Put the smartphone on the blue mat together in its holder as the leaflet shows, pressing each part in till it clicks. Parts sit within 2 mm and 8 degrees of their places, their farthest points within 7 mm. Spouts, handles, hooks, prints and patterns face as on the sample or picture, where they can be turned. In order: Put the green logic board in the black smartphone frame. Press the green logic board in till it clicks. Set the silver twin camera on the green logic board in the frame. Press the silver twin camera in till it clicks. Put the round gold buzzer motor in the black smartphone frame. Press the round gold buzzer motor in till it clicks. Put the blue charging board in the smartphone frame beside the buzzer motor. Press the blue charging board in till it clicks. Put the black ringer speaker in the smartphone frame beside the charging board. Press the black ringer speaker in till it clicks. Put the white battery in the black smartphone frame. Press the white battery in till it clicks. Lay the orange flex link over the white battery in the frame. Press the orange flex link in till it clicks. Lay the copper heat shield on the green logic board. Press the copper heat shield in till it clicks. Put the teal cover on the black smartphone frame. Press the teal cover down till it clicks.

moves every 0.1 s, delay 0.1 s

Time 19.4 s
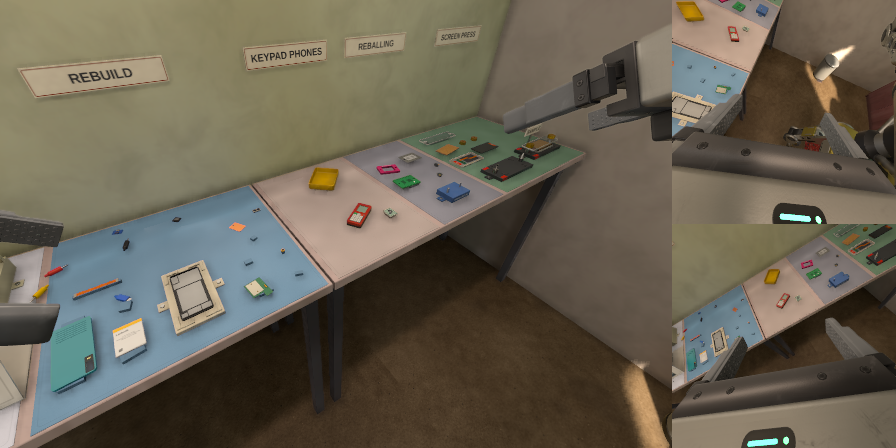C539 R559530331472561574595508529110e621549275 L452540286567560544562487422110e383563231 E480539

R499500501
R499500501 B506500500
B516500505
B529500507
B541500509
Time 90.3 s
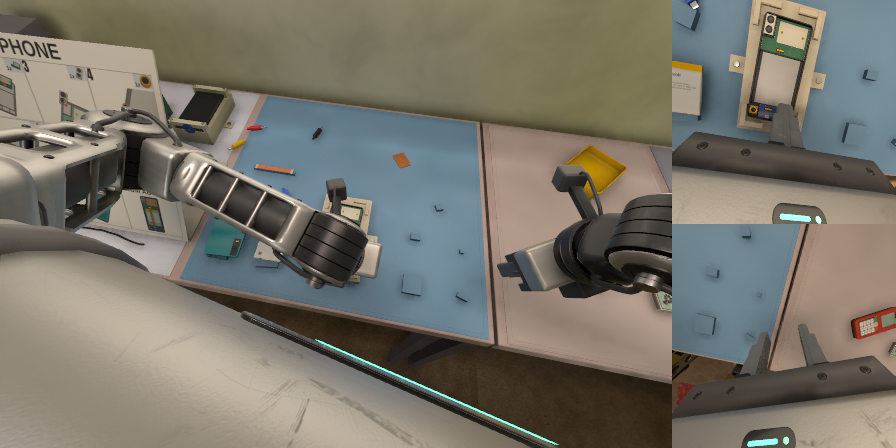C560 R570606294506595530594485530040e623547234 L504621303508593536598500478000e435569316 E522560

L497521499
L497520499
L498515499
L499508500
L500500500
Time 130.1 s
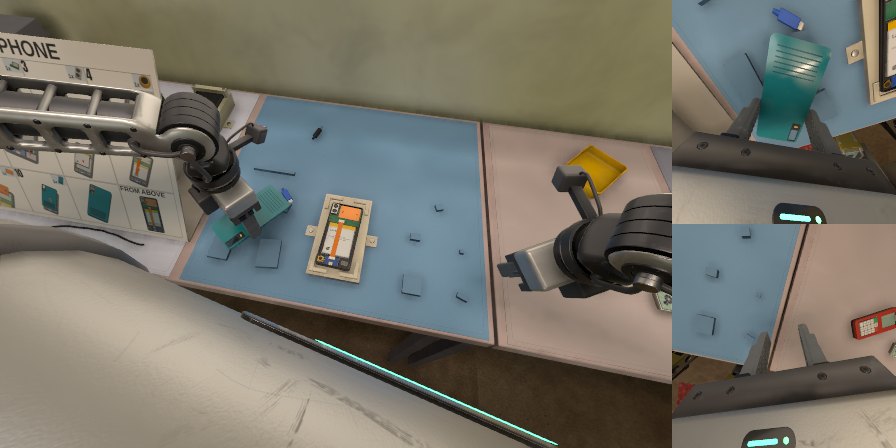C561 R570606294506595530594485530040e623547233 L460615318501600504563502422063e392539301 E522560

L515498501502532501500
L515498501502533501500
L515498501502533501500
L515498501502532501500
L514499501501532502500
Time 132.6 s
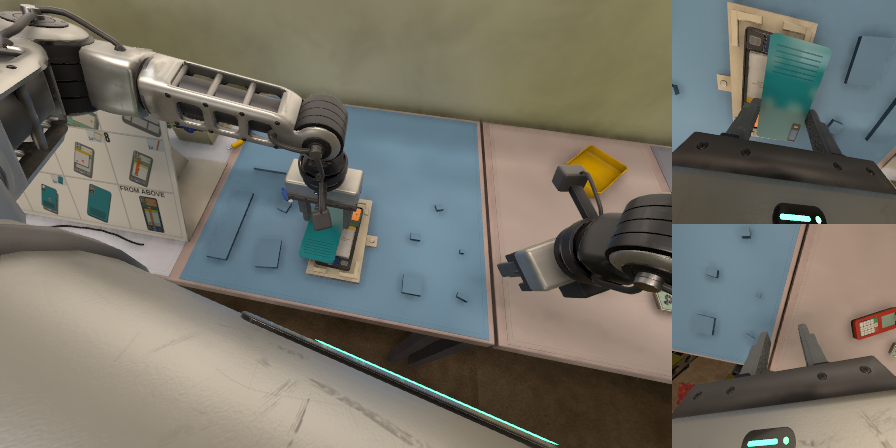C561 R570605294506595530594485530040e623547233 L496619321501600500402500522063e426547324 E522560

L504500499e505498502
L509501498e511498504
L514502497e515502504
L517503496
L512504497
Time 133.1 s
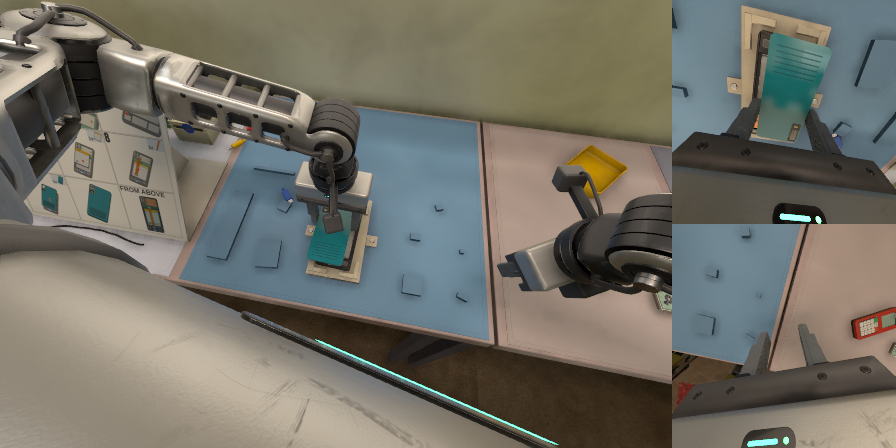C561 R570606294506595530594485530040e623547233 L501620320500600500402500522063e430547325 E522560

L506504498
L502504499
L500503500
hold
hold
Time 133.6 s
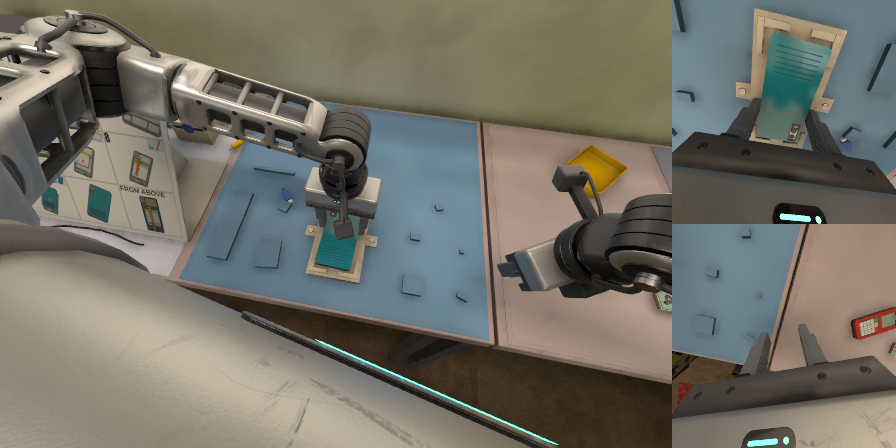C561 R570605294506595530594485530040e623547233 L503622319501600500402500522063e433549325 E522560

L500500500
hold
L500500500500500500510
L500500500500500500505
hold
L500499500
L500498500
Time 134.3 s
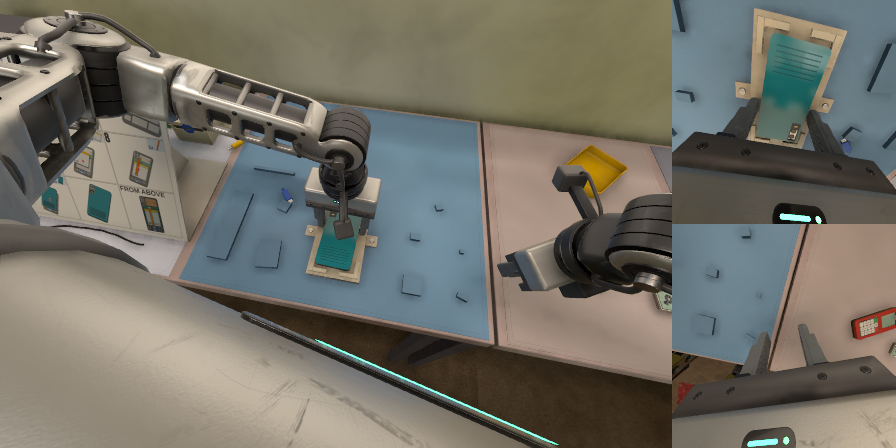C561 R570605294506595530594485530040e623547233 L503622319501600500402500522068e433549325 E522560

L500497500
L500497500
hold
L500499500
hold
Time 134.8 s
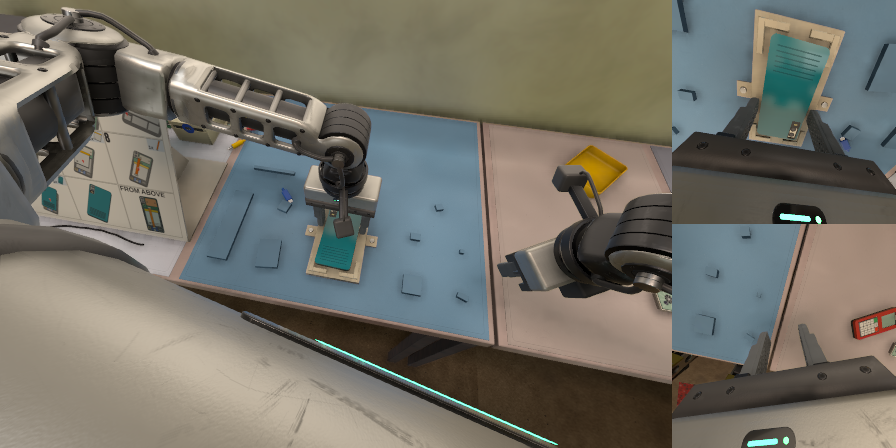C561 R570605294506595530594485530040e623547233 L503621319501600500402500522068e433548325 E522560

hold
L499501493500500500468
L497502487
L497504490500500501500
L498506497
L499510498
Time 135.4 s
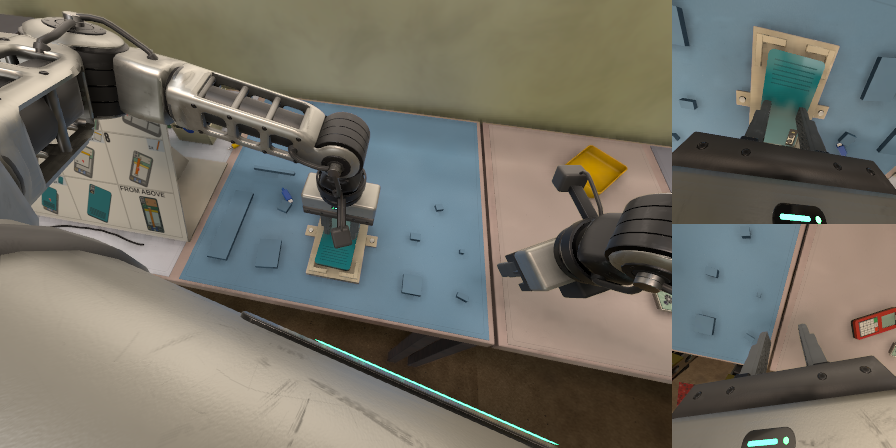C561 R570605294506595530594485530040e623547233 L502621316500600501402500522036e433549325 E522560

L498515498
L497519497
L496522497
L496523497
L496522497
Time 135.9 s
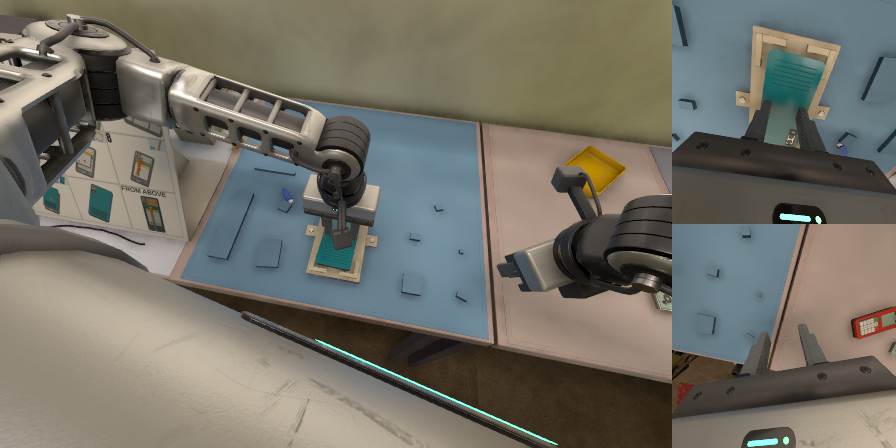C560 R570606294506595530594485530040e623548234 L503622316500600502402500522036e433549326 E522560

L497516498
L498508498
L499500498
L499493499
L500492500
hold
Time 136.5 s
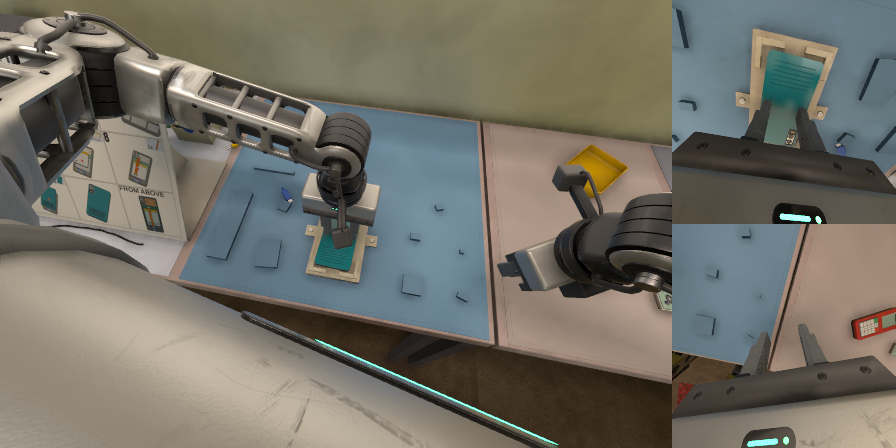C561 R570605294506595530594485530040e623547233 L502620315500600500402499522036e433549325 E522560

hold
hold
L500503499
L500506499
L500506500
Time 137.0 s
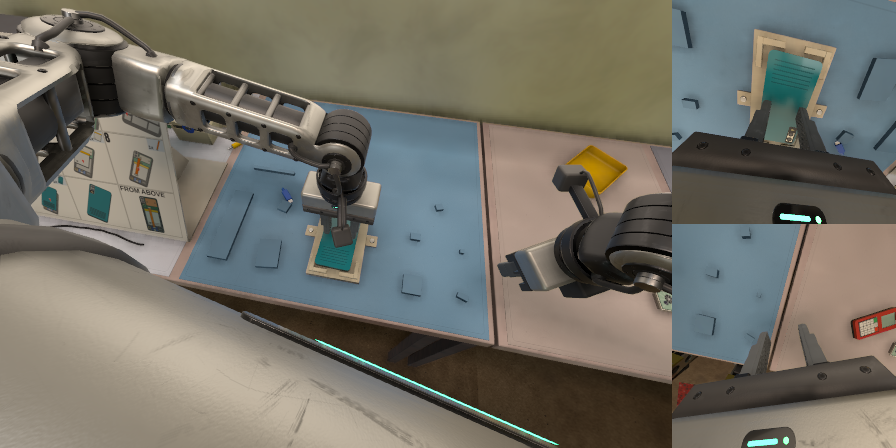C561 R570605294506595530594485530040e623547233 L502620315500600500402500522036e433548325 E522560

L500505500
hold
L500501500500499500500
L501501501500498500500
L501501501500498500500
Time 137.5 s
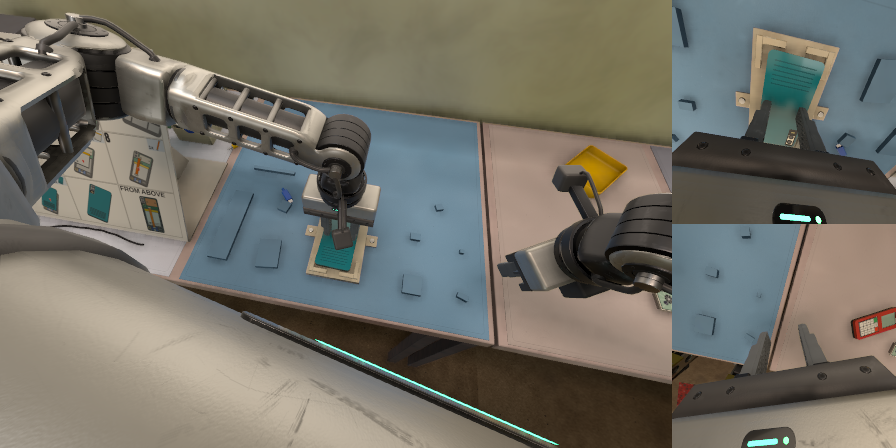C561 R570605294506595530594485530040e623547233 L502621315500600501402500521036e433549325 E522560

L501501502500498500500
L501501502500498500500
hold
L500500500
L500497500
L500495500
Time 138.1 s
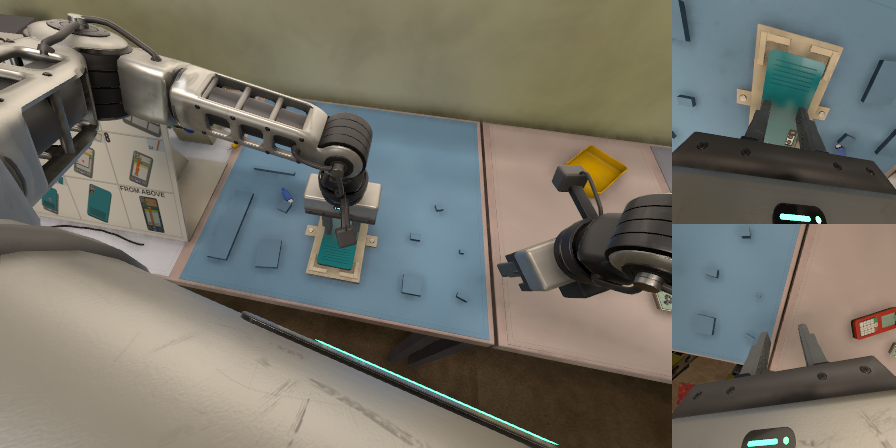C561 R570605294506595530594485530040e623547233 L503621316500600500402500518036e433549325 E522560

L500496500
hold
hold
L499497501500500500524
L497494502501500500500
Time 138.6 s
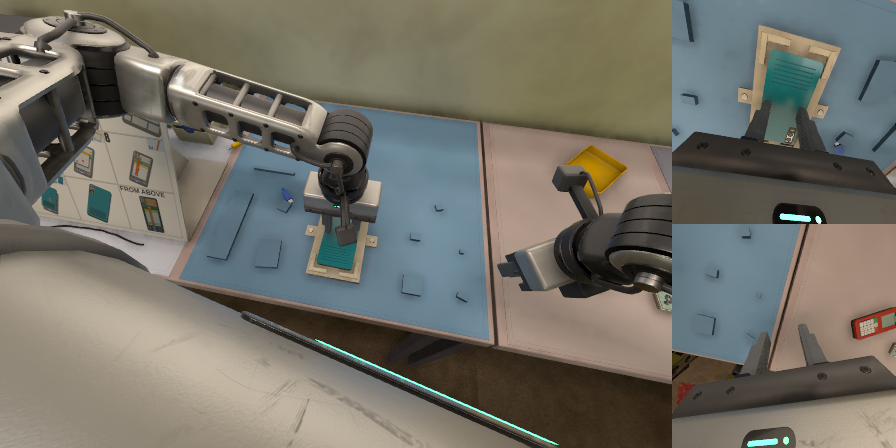C561 R570605294506595530594485530040e623547233 L503620316500600501402500518036e433549325 E522560

L490488506503500499500
L482483510506500498500
L470480516508500498500
L461479520510500497500
L455481524511500497500
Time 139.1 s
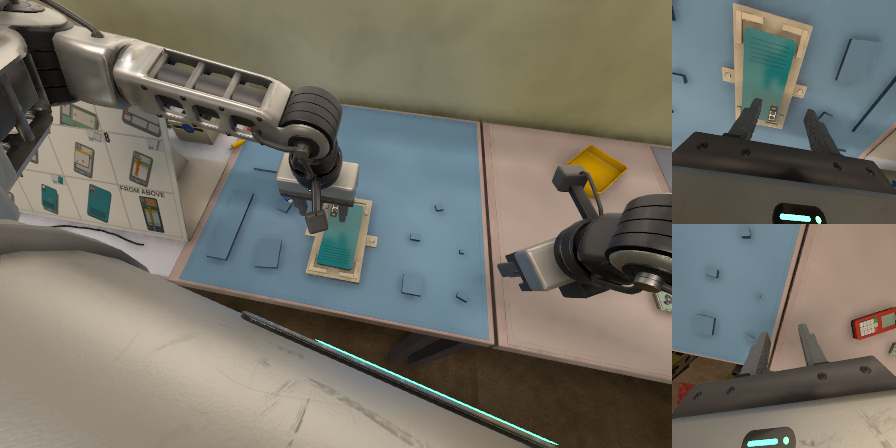C561 R570605294506595530594485530040e623547233 L492611321503599511402501518060e423544323 E522560

L453486525511500498500
L456492523509500499500
L462496519507500500500
L472498514505500500500
L483499509504500500500
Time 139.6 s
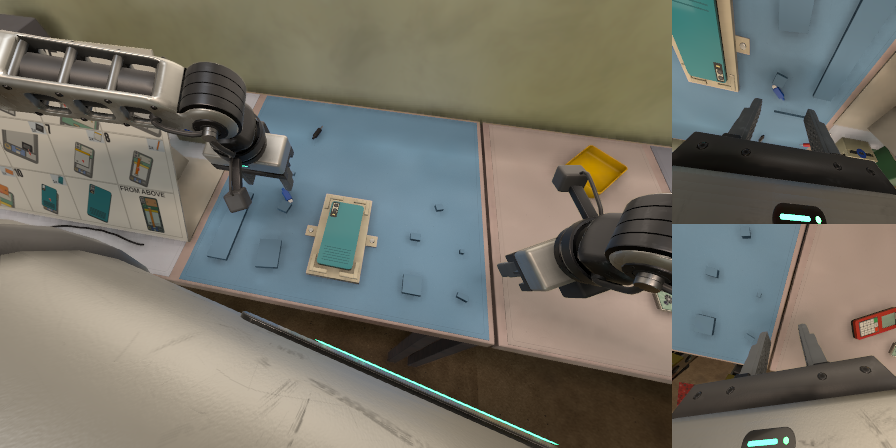C561 R570605294506595530594485530040e623547233 L469606333506596527402501519060e398535309 E522560

L492499504
hold
hold
hold
hold
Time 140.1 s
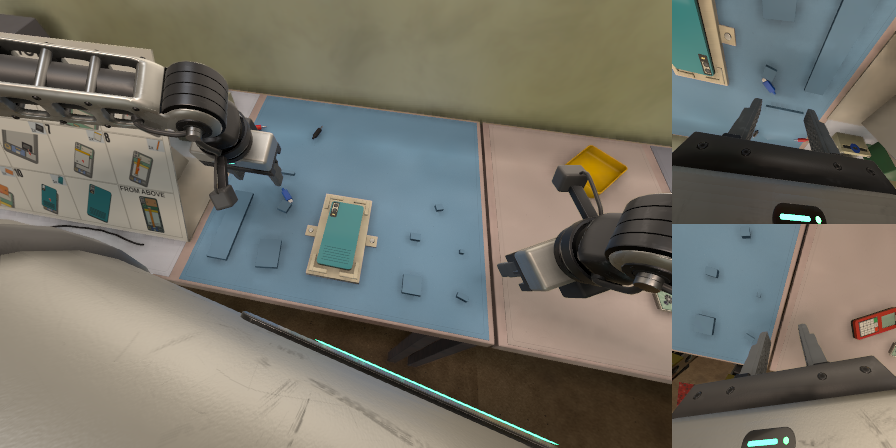C561 R570605294506595530594485530040e623547233 L466605334506595530402500519060e395534305 E522560

hold
hold
hold
hold
hold
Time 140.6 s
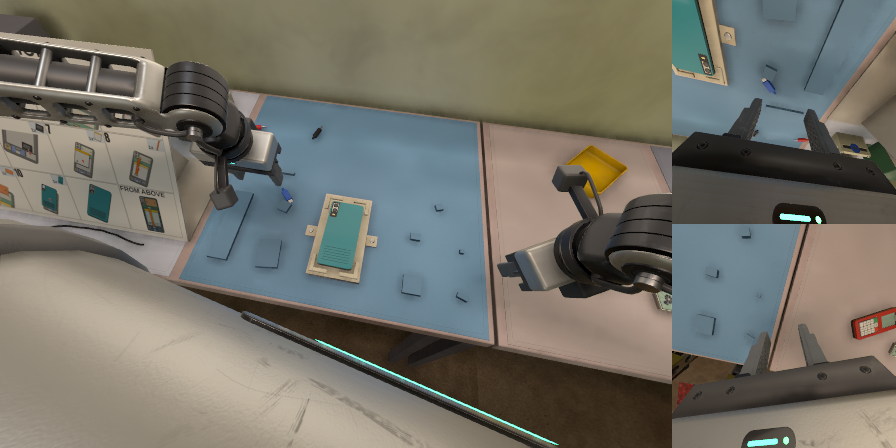C561 R570605294506595530594485530040e623547233 L466605334506595530402500519060e395534305 E522560

done
